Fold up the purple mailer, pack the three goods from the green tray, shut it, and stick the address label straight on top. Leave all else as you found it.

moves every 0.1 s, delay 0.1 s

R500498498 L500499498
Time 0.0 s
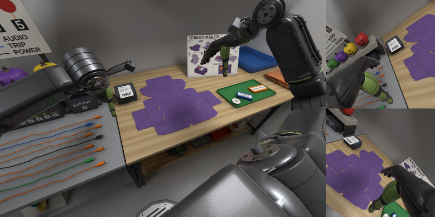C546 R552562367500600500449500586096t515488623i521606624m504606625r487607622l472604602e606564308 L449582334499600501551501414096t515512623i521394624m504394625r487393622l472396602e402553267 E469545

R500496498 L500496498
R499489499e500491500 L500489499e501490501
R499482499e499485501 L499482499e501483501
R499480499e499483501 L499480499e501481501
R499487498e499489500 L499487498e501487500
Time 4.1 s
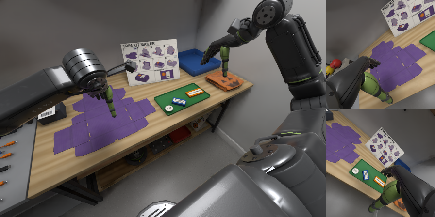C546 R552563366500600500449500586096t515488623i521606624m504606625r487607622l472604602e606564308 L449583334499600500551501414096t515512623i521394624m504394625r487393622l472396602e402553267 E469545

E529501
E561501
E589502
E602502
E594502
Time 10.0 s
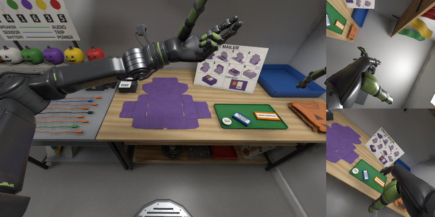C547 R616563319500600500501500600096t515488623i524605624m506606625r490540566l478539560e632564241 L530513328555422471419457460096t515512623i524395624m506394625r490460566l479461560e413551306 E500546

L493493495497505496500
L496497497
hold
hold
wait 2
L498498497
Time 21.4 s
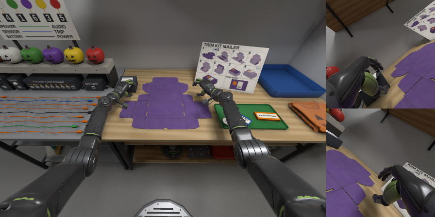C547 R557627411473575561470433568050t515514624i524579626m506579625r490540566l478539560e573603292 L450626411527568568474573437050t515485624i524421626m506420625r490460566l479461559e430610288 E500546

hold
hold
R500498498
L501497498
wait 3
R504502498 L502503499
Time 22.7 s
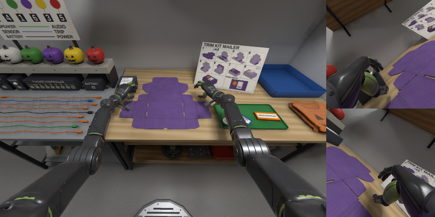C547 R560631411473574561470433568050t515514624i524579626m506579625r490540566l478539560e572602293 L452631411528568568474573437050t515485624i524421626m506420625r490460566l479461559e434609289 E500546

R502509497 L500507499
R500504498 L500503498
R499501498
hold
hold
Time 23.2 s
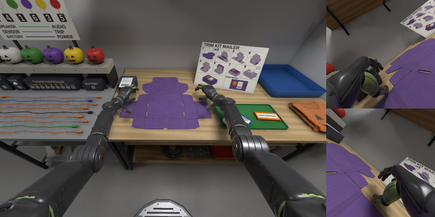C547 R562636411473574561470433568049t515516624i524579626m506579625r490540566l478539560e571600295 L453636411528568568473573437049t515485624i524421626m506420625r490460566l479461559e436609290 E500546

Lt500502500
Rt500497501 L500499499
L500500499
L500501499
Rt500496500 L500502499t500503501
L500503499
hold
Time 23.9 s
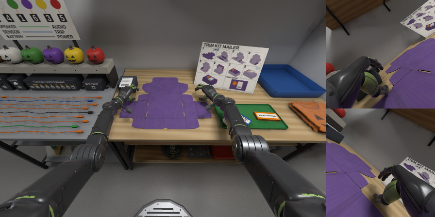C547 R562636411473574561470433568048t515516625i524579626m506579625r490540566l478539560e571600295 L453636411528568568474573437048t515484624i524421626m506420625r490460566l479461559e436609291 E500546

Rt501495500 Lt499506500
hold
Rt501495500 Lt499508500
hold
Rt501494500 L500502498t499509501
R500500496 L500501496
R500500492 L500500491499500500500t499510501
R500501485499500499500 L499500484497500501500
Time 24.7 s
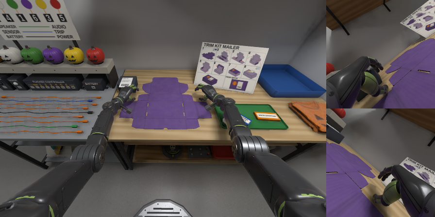C547 R562636411473574561470433568049t515515624i524579626m506579625r490540566l478539560e571601295 L453636411528568568474573437047t515483625i524421626m506420625r490460566l479461559e436609291 E500546

R500501478497500498500 L500500476495501503500t500510500
R499501471495499498500 L501501468493502504500
R498501467494498497500t500494501 L503502465491502504500t500510499
R497502465493498497500t500494501 L503503464490502504500t501509499e486514476
R498502464492498497500 L503503465490503504500
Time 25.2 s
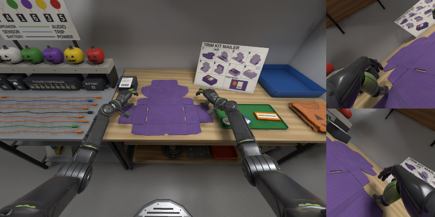C547 R562637398476580555466440572050t515515624i524579626m506579625r490540566l478539560e580612282 L453636397525577559468564430051t514486624i524421626m506420625r490460566l479461559e426617279 E500546

R498503464491497496500t501494500 L502504465489502505500
R498504465491497496500 L501504465489502505500
R498504465491497496500t501493500 L501504465489502504500
R498503465491497496500 L501504465490502504500t502506501
R498503465491498496500 L502504465490503505500
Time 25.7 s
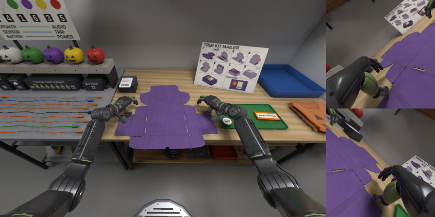C547 R561637380480589541459454579049t515515624i524579626m506579625r490540566l478539560e590616269 L454637379520588543461547421052t514487624i524421626m506420625r490460566l479461559e421622268 E500546

R498504465492498497500 L502504466490503505500
R498504467492498497500 L501504469490502504500
R498503473493498497500 L501502477492501503500t501505500
R498500482495498498500 L500497488495501502500
R499493491497499499500t501494500 L502489496498502501500e501498506
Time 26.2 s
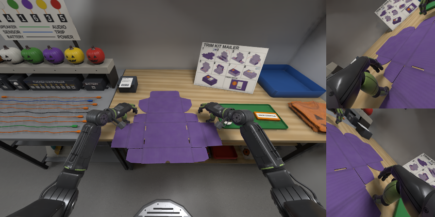C546 R560638364484594529454467582051t515513625i524579626m506579625r490540566l478539560e596617260 L454638364515595528456532416053t515489625i524421626m506420625r490460566l479461559e417624262 E500546

R499482498 L505477501499503501500t500499500
R496473494501498501500t500502500 L515474498498508503500t499495500
R492471480502496502500t500505500 L527480491495515506500
R487477463504495503500 L539489484493521507500
R484485451505494504500t499504500 L547496481493524508500t500498500
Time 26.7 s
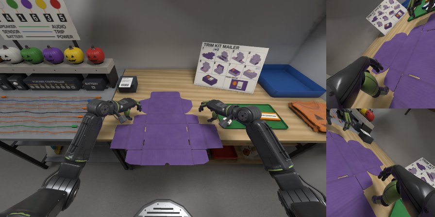C547 R558628357482594529451466580053t516512625i524579626m506579625r490540566l478539560e600615258 L463629361512597520440524423052t515487625i524421626m506420625r490460566l479461559e417620269 E500546

R481490445506493505500 L551500479492526509500
R480491443506492505500 L552501479492527510500
R479492444506492505500e506501450 L548504481492526509500
R477495446506492506500e502500450 L542509484493522507500
R473501449507492507500e498499450 L530516488495516505500e514491514
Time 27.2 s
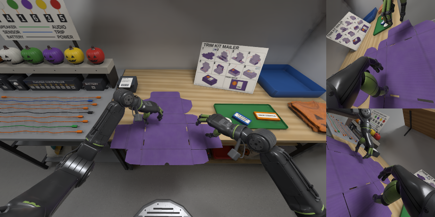C546 R546623329470588536444453568050t515514625i524579626m506579625r490540566l478539560e605616235 L489631351500600503409501458050t515486625i524421626m506420625r490460566l479461559e426614284 E500546

R468508454509492509500e494498453 L516523492497509503500e504497505
R463514458509491510500e493497458 L505525496
R459519460510491511500e497493467 L501522498500501499500
R461520463510492511500e497494475 L499515500
R467522467508493509500e477507472 L498513499
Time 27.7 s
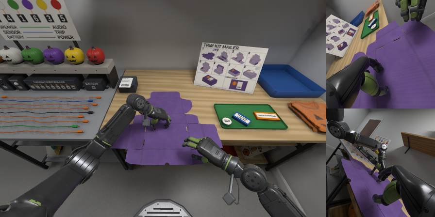C546 R527629307449574544445433549050t515514625i524579626m506579625r490540566l478539560e603614212 L497640349498600500405498470049t515486625i524423625m506422625r490460566l479461559e431612287 E500546

R471523474507493508500e458517469 L497514499
R476526482506495506500e454517475 Li500496501
R484528490504496504500e463512485 Lm501497501
R493524497 Li500495501
R498517502 Li500495501
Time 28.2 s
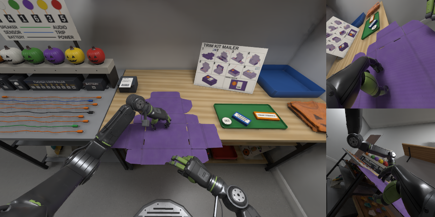C546 R515643296437563546449422537050t515514625i524579626m506579625r490540566l478539560e585620199 L497641349499600501405500470048t515485624i524423625m506422625r490460566l479461559e431613287 E500546

Li500494501m500497502
R500502502
R500500501 Li500493501m500496502
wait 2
Lt500501500i500492501m501496502
R500501503 Lm501495502
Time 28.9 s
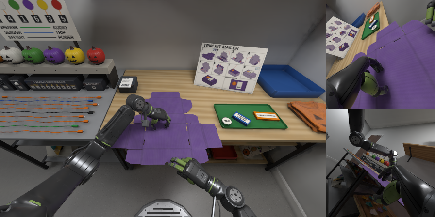C546 R515646296437563546449422537050t515514625i524579626m506579625r490540566l478539560e582621199 L497641349500600501405500470048t515485624i524423625m506422625r490460566l479461559e431613287 E500546

R500502504 Li500491501
R500501504
hold
Lt500502500i499491501
Li499490501
Lm500495502
R502500506 Lt499500500
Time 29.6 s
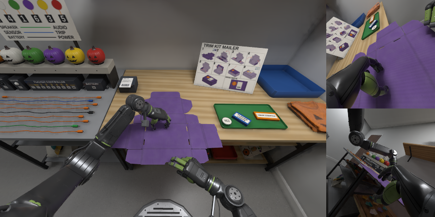C546 R515646297437563546449422537050t515514625i524579626m506579625r490540566l478539560e582622200 L497641349500600501405500470050t515486624i524422625m506421625r490460566l479461559e431613287 E500546

R504499511 Lt500499500
R504494516499499499500 Li499490501
R502489519499497498500 L499514500498499504500i500489500m501495502
R498482517497496496500
R494475513496496494500
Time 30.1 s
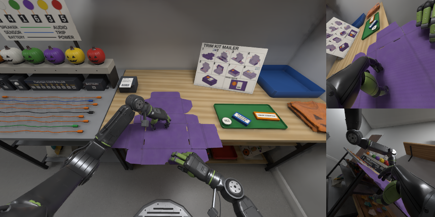C546 R516644303437564544447423536050t515514625i524579626m506579625r490540566l478539560e586623207 L497641349500600501405500470050t515486624i524422626m506420625r490460566l479461559e431613287 E500546

R491471511495495492500
R489470513494494491500
R489472519494493490500t498505500
R489476525494492488500t497507500
R491482529494492487500t497508499
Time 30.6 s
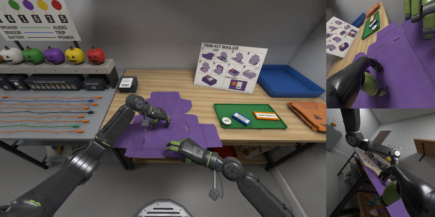C546 R512632307443576532434435537055t517509625i524579626m506579625r490540566l478539560e599620229 L496640350499600501405500470050t515486624i524421625m507421625r490460566l479461559e430613287 E500546

R493487532494491487500t497508499
R497494533495491487500t497508499
R499500534496491489500 Lm500494502
R501506531497492491500t495508500
R501509526497492492500
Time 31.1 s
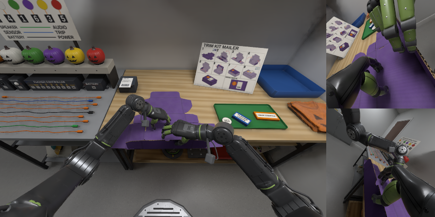C546 R509626322460590515415457531051t518513624i524579626m506579625r490540566l478539560e595619258 L497641349500600501405500470051t515486624i523419625m507421625r490460566l479461559e431613287 E500546

R501508517499494494500t492505499
R501506511500497497500t491503499
R501504505500498499500t492501499 Li500493501
R500502503500499500500t492499500
R501499498501502502500t492497500 Li501494501
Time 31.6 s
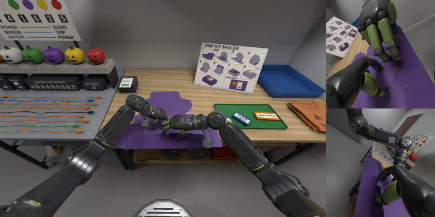C546 R510629329467594509410466526045t517520624i524579626m506579625r490540566l478539560e593616267 L497641349500600501405500470051t515486624i523419625m506420625r490460566l479461559e431613287 E500546

R502496492501504503500t492496500 Lm500495502
R508495483501508503500t494496500
R515495475501511503500t496494500 Li501495500
R523499470500512501500t498495500
R529503471499513498500t500496500e523496455 Li501495500
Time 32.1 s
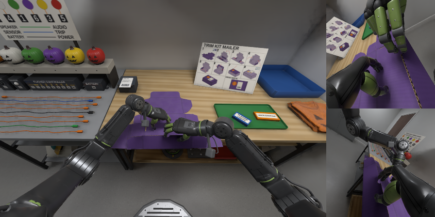C546 R513627322465593515414462535048t510517624i524579626m506579625r490540566l478539560e598617257 L497640349500600501405500470051t515486624i524419626m507421625r490460566l479461559e431613286 E500546

R533505478497513497500t502498500e522492460
R537506487497512496500t504500500e522487467 Li501495501m499494502
R540506496497511495500t504501500e521483475 Li501496501
R540506503496511495500t503501500
R533505506496509496500 Li501496500
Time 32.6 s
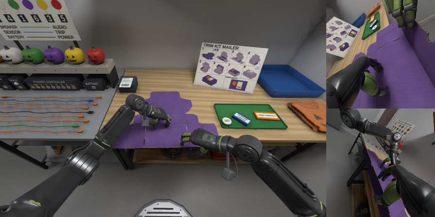C546 R530629312473595519422468553051t512513624i524580626m506579625r490540566l478539560e611611237 L497640349500600501405500469050t515486624i523420626m506421625r490460566l479461559e430613287 E500546

R524503505498506497500
R513502503499503498500 Li501496500
hold
hold
Li502497501
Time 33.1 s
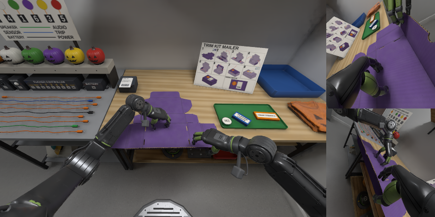C546 R543631314481597517427474564051t514514624i524580626m506579625r490540566l478539560e615606233 L497640349500600501405500469050t515486624i523420625m506421625r490460566l479461559e430613287 E500546

Lm500493502
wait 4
R499500507500499500500
R498500514500497500500 Li501498500
R495500523500492500500
R491500529499486500500
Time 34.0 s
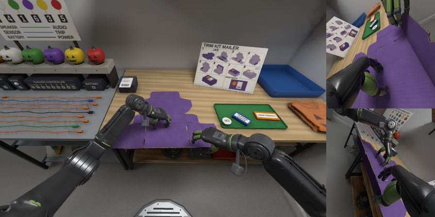C546 R543631316480597517426474562051t514514624i524580626m506579625r490540566l478539560e615607236 L496640350500600501405500469050t515486624i524420626m506421625r490460566l479461559e430613287 E500546

R485499529500479500500 Lm499493502
R479498524500475500500t500501500 Lm499492502
R473498516500474500500t500502500
R469498510500476499500t500503500 Li501498501
R467500501500482498500
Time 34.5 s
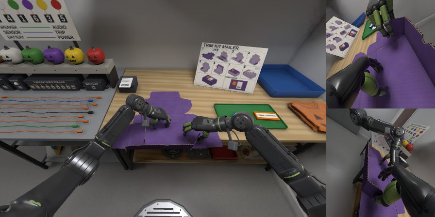C546 R534630328476597508408474530052t515512624i524580626m506579625r490540566l478539560e607608259 L496640349500600501405500469050t515486624i524420625m506421625r490460566l479461559e430613286 E500546

R468503493500488497500
R472505485500492496500t500504501 Lt500499500i501499501
R476506479499495496500 Lm500492502
R482506480499498497500
R488505483500500498500
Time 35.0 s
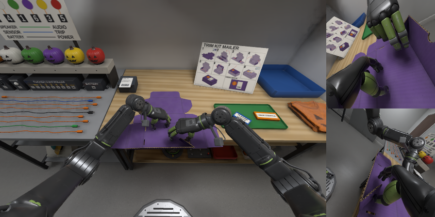C546 R518632323480598502402480509050t514514625i524580626m506579625r490540566l478539560e598611269 L497640349500600501405500469050t515486624i524420625m506421625r490460566l479461559e431613286 E500546

R494503490t501502499
Rt501501499
R500500500499500500500t502500499
R500498502
R500491506t502499500
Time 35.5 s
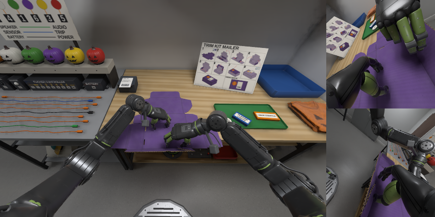C546 R515634318482598502402482508048t514516624i524580626m506579625r490540566l478539560e597612268 L497640349500600501405500469050t515486624i524420626m506420625r490460566l479461559e431613286 E500546

R501481510
R502470512
R506464513500501502500t501499500e499490514 L498512497t500501500
R517469521501502506500t500499500e503492507 L498505497i500499500
R528477530501502510500 L498496497t500501500i500501500
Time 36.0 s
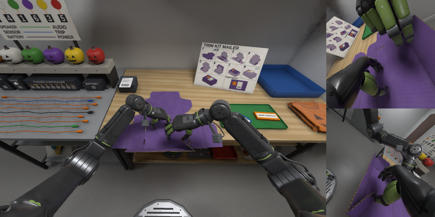C546 R516622323481598502402481509049t516515624i524580626m506579625r490540566l478539560e597608274 L497640349500600501405500469050t515486624i524420626m506420625r490460566l479461559e431613286 E500546

R536485538501502512500 L500484495499497503500t500499500m501494502
R541490542502503514500 L503474492500491502500t500499500m501497501
R542495542502504514500 L506478485501483500500m500505499
R540499541502504514500t499500500 L508488479501476500500m500507498
R537508541502503514500 L509496475500472499500
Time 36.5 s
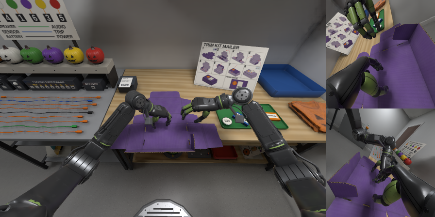C547 R532614340462592505409461512050t516515624i524580626m506579625r490540566l478539560e599605274 L497633346497600500408497461053t515486624i524421626m507413627r490460566l479461559e430613285 E500546

R535517541502503514500 L510498475501471499500m500503499e505515482
R530522536502503512500 L509500477501473499500e503510487
R525522530502503509500 L508500480501476499500e502505493
R518523524502502507500 L507503482501478499500e502504495
R511526516502501505500 L506509484501482499500e503505494
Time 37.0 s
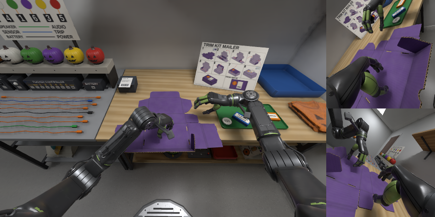C547 R552622363438578512424437516050t515515624i524580626m506579625r490540566l478539560e592602284 L502632333499600500442500419050t515485624i524421626m506420625r490460566l479461559e431620277 E500546

R504527508501501502500 L504516488500487500500e502505492
R499524502 L501518494e499504492
R497516499 L500516497500498500500e497503493
R498508499 L499511498502499500500e497503494
R499502499 L499505498504500500500
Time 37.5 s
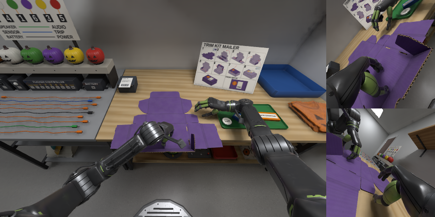C547 R554634368434574514428433516050t515515624i524580626m506579625r490540566l478539560e585596293 L505639328500600501459501409050t515485624i524421626m506420625r490460566l479461559e431622273 E500546

R499500499500500500500 L499504498507501500500
L499506497510501500500
L499507497511500500500t500499500i500499500
L498507497510500501500i500498500
L498508498507500501500
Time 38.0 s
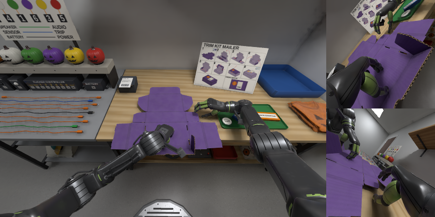C546 R554635368434574514428433516050t515515624i524580626m506579625r490540566l478539560e584595294 L505641328501599516459515410050t515487624i524422625m506421625r490460566l479461559e429624269 E500546

L499507499504500501500
Lt500498500i500497500
L498507500m500499501
hold
hold
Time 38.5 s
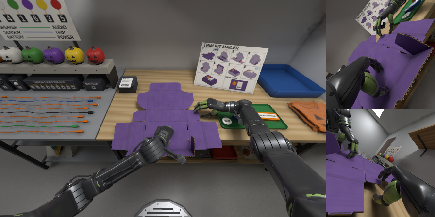C546 R554635369434574514428433516050t515515624i524580626m506579625r490540566l478539560e584595295 L505641328501597524459522412050t515487624i523422625m506421625r490460566l479461559e427625266 E500546

Lt501497500i500496500
Li500496501
R499499499
hold
R500499499 Lt501497500m501499501
hold
Lt501496500
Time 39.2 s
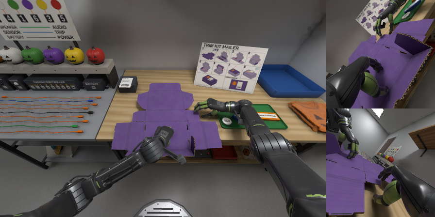C546 R554635368434574514428433516050t515515624i524580626m506579625r490540566l478539560e584596294 L505641328501597524459522412051t515486624i523420626m506421625r490460566l479461559e427625267 E500546

hold
R494499500 Li500498500
R488499501
R480499501500501500500
R474497502500502500500 L499507501497500501500
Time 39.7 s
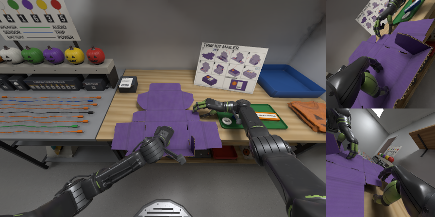C546 R551635369434574514428433516050t515515624i524580626m506579625r490540566l478539560e584597293 L505641328500597524459522412051t515486624i524420626m506421625r490460566l479461559e427625267 E500546

R474494501500502499500 L499508502493500501500
R479489500500502498500 L499509503488500500500i501499500
R486488500500501498500 L499510503485499500500t501495500m500498501
R491490500499500497500 L500512503483499501500
R489492500499497493500 L500513502484500501500
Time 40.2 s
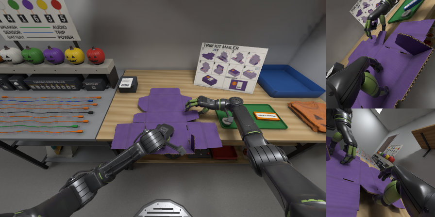C546 R541631369437576515426435518051t514514624i524580626m506579625r490540566l478539560e583604288 L505641329501600509460509409051t514487624i524421625m506421625r490460566l479461559e430624270 E500546

R483492499498494487500t501501501 L500514500487501501500
R474491499497491481500 Lt502494500
R466492498497489477500 L499515497495500502500t501497500i501496501m501495503
R462496497498490476500t501503500 Lt500502500
R463503496498492477500 Lt499503500i501494501m501493503
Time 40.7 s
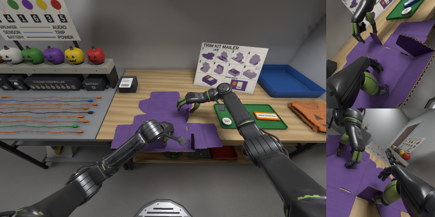C546 R529628368463593504408463508052t514512625i524580626m506579625r490540566l478539560e581599294 L506641330502600498460499408043t516482624i523424625m506424624r490460566l479461559e433623274 E500546

R467511497499495480500t502504499 Li501493501m501492503
R470518498499497482500
R477521499500498486500t501503499 Lt500501500i501492502m501491504
R483520500500499489500 Lm501491504
R491514500500500493500 Li501492501m501490504
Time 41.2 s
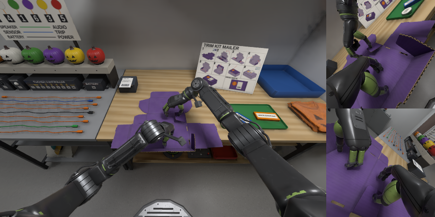C546 R515636366495600500400495501049t516515624i524580626m506579625r490540566l478539560e569594301 L506641330502600498460499408047t515485624i523423625m506423625r490460566l479461559e434623274 E500546

R495508500
Li501491500m501490503
R501500501500500500500
R503494501t499501501 L499513497m501489503
R504485501t499500501 L499509497
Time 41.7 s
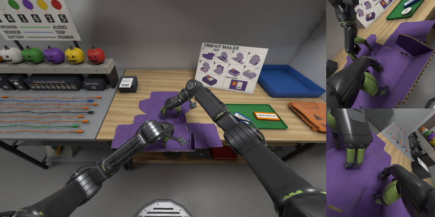C546 R513639366500600500400500501049t516516624i524580626m506579625r490540566l478539560e565593302 L506641330502600499460499408048t515485624i524422625m506422625r490460566l479461559e433623274 E500546

R505476500e512492502 L498498497496501501500i501492500m501489503
R506471497500502500500 L495484497498502500500i501494500
R503475486500507499500t500499500 L486467496503505498500i500503500m501492502
R498482472500512499500 L476456492509508496500i499506500m500505499
R495494462500516499500 L467456487513510495500i499507500m499509498
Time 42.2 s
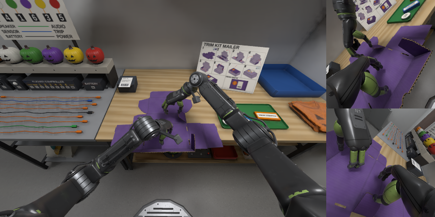C547 R514627361501600500400501508050t515515625i524580626m506579625r490540566l478539560e572591300 L501631327503600501455502410057t515485624i525415626m507411628r490460566l479461559e430621274 E500546

R494504462500517499500 L462462484513511494500e448489485
R496518473499512499500 L458474477510512495500e441487473
R497529487499506500500 L456486471507512496500m500502499
R499533495 L458498468504511497500
R500529497 L462507469502510498500
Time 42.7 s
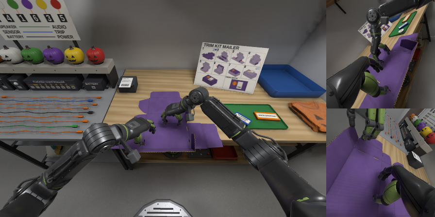C547 R513636349503600499404503529050t515514625i524580626m506579625r490540566l478539560e582602290 L480617317514597519439523424050t515486624i524421626m506420625r490460566l479461559e403616263 E500546

R500521499 L473517475501508498500
R500513499 L484525485501504499500
R502514499 L493527494
L499522499
Ri500504501 L501513501
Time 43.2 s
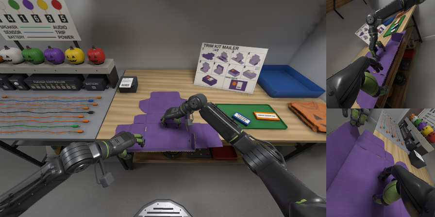C546 R512641350501600500404500529048t515514625i524577625m506578625r490540566l478539560e581605289 L470628309518597519433526430050t515485624i524421626m506421625r490460566l479461559e385606242 E500546

hold
R503514498499500497500i500505501m500502501
hold
Rt500501499i500506501
Rm500503501
Ri500507501 L500500502
L501501504
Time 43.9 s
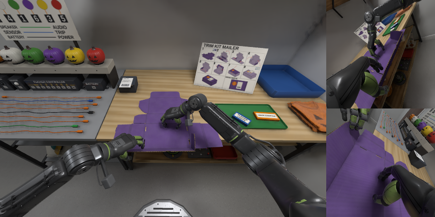C546 R512641350500600500404500529048t515515624i524577625m506578625r490540566l478539560e581605289 L470630309517597519433526430050t515485624i524421626m506421625r490460566l479461559e385607240 E500546

Ri500508501
hold
Rt500499500i500509501m500503501
Rt500499501
Ri500510501m500504501 L500500502500501500500
L500501506500502500500
Ri500510501m501503502 L500501512500503500500
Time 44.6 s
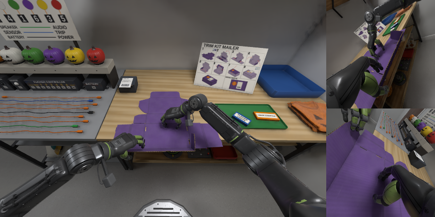C546 R512641350500600500404500529048t515515624i524577625m506579625r490540566l478539560e581605289 L470630310518597519433526431050t515485624i524421626m506421625r490460566l479461559e385607241 E500546

R502514499i500510501 L501501521499506500500
Rt500498500i500511501 L504502528499511500500
R502514499t499498500 L508501532500517500500
Rt499498500m500503501 L513500530500522500500
L519498526500525499500
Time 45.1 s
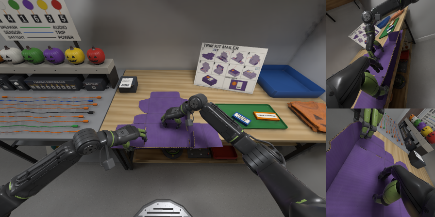C546 R512641350500600501404500529049t515515624i524578625m506579625r490540566l478539560e581605289 L472631320520597515422525443051t516486624i524421626m506421625r490460566l479461559e386605253 E500546

Ri500512500 L525498520500526499500
Rt500499500 L530499512500523500500t499496500
L532500504500518501500
L531502495499512502500t499495500
Ri499513501 L528504487499508503500
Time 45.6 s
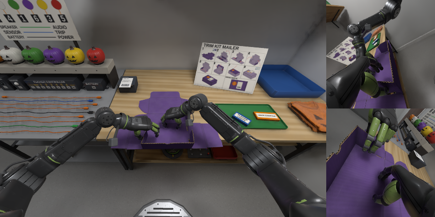C546 R512641350500600500404500529050t515514624i524578625m506579625r490540566l478539560e581605288 L486630328524597506405524480052t514488625i524421626m506421625r490460566l479461559e397605273 E500546

L523505480499504504500t501496500
L519506476499502503500
L513506478500501502500
Rt500501500 L507505483500500502500t501498499
L503502491t503499499
